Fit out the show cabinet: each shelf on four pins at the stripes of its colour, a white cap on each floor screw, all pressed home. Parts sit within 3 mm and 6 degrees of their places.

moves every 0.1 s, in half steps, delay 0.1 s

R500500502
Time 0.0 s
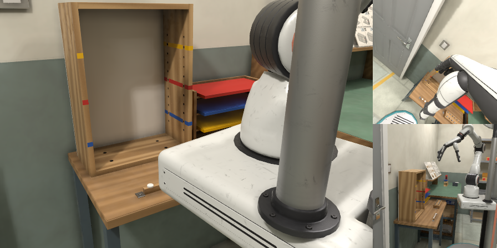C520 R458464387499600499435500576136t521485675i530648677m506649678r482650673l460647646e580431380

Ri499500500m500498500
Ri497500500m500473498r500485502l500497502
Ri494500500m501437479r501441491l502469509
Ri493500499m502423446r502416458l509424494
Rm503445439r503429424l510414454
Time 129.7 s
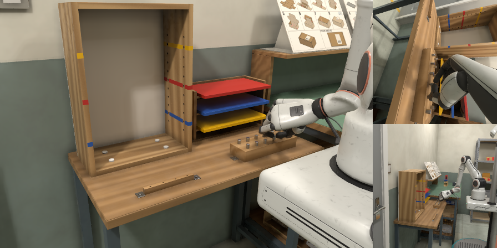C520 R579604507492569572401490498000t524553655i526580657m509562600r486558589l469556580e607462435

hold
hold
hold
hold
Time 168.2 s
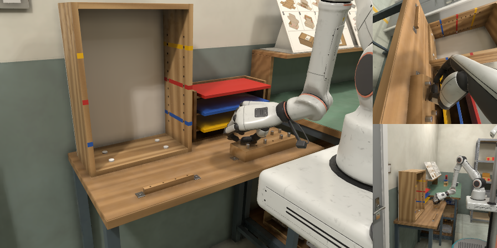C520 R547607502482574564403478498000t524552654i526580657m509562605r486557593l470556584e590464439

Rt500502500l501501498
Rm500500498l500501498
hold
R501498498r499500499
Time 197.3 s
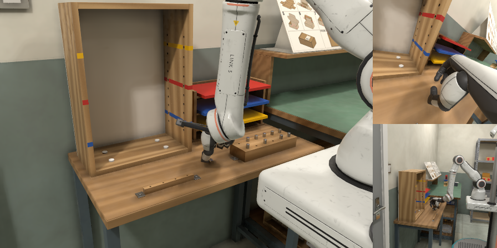C520 R517611485484591539528466590008t524545654i525588656m509562605r486557594l469555585e538464417

R504502491501534513500
R503502488501534513500
R501500487500534515500
R503500488500532515500
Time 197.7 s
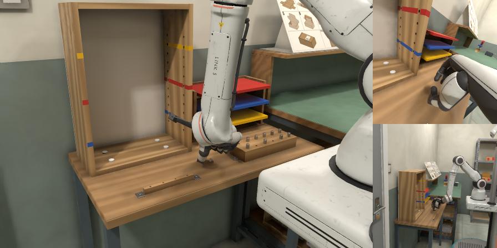C520 R517611483484588544554471579008t524545654i525588656m509562605r486557594l469555585e534466413

R504500491501532513500
R505500489501534513500
R503500488501534513500
R503500488502532516500
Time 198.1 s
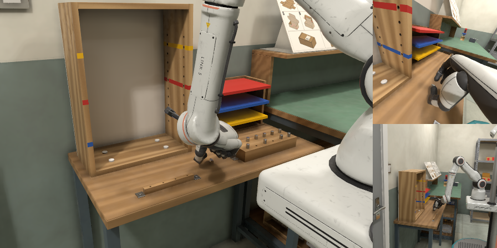C520 R518611480486586548575478562008t524545654i525588656m509562605r486557594l469555585e531467410

R502500490502532516500
R501500492500534515500
R501502492501534513500
R501502492501534513500
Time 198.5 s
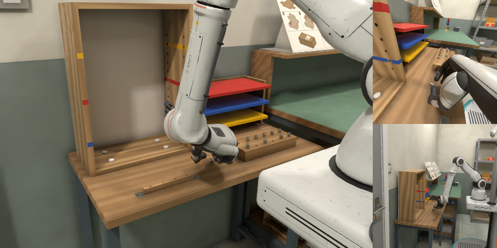C520 R518612478488584553590487541008t524545654i525588656m509562605r486557594l469555585e529468409

R501500494501532513500
R502500496501530513500
R502500496501526513500
R501500498500520511500
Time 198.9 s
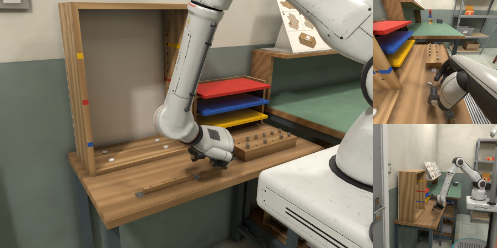C520 R518612477493582556598496518008t524545654i525588656m509562605r486557594l469555585e527470409

R502502501499512506500
R503506499
R503508499
R503504499500500500500
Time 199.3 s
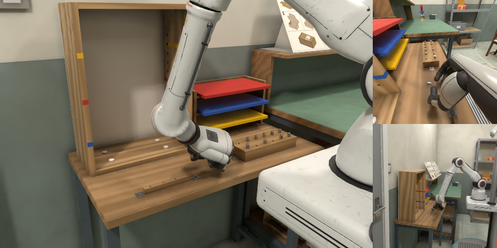C520 R518613477494582557600500510008t524545654i525588656m509562605r486557594l469555585e527470410

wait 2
R502498501
R502500501
R502500501
hold
